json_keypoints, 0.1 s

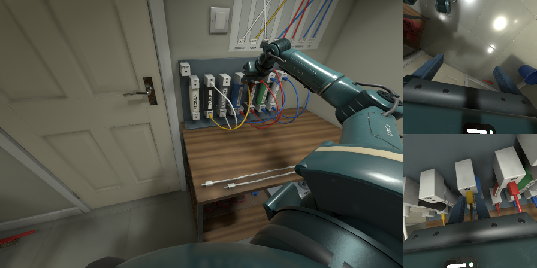R 548 -613 268, 71 -25 -66, -35 -94 -2, 24. L 301 378 210, 0 0 -100, 1 100 0, 110. Base. Head -34 38. Camera 101 -48 463, 65 -44 -61, -56 -83 0
{"right": {"points": [463.0, -583.4, 347.3, 555.4, -593.0, 268.2, 540.2, -633.8, 267.4]}, "left": {"points": [300.9, 379.0, 329.6, 301.5, 443.4, 209.2, 300.6, 313.4, 209.9]}, "base": [0.0, 0.0, 0.000], "head": [-0.592, 0.662]}

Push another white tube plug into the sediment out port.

{"right": {"points": [436.3, -572.8, 359.1, 529.6, -580.0, 280.3, 512.7, -625.5, 279.3]}, "left": {"points": [300.7, 379.1, 329.7, 301.4, 443.5, 209.4, 300.4, 313.5, 210.0]}}
